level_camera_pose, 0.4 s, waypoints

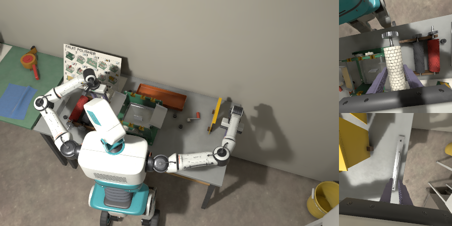R 390 1737 863, -8 97 -24, 94 -1 -35, 19. L -383 1612 1059, 12 99 -4, -95 13 30, 57. Base. Camera 1832, 2 85 52, 100 -2 0
R597934466492597476594499465019 L404903515512599496405513530057 B500500500

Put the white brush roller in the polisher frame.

L444905511517598494406518529047
